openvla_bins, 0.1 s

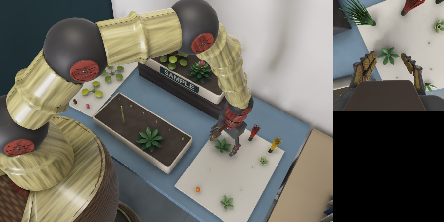R 227 132 1153, -4 58 82, 64 64 -42, 83. Base. Camera 1053, 3 -58 -82

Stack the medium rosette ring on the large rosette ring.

128 128 128 128 128 128 122 128 128 128
